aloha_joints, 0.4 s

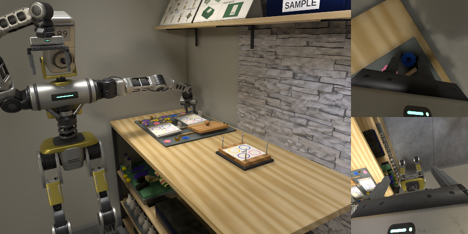R joints 157 13 -115 75 -27 105 -125, 338 -52 451, 0 0 -100, 0 -100 0, 110. L joints 84 93 136 31 -139 -43 25, -169 844 27, -36 35 -87, 71 71 0, 46. Torso joints 407. Base. Camera 1492 -121 571, -85 43 -29, 46 89 -4
[1.467, 1.624, 2.371, 0.540, -2.418, -0.747, 0.428, 0.42, 2.739, 0.225, -2.008, 1.301, -0.475, 1.832, -2.180, 1.00, 0.407, 0.000, 0.000, 0.000]

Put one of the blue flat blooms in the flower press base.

[1.457, 1.621, 2.370, 0.548, -2.399, -0.746, 0.420, 0.36, 2.739, 0.225, -2.008, 1.301, -0.475, 1.832, -2.180, 1.00, 0.407, 0.000, 0.000, 0.000]
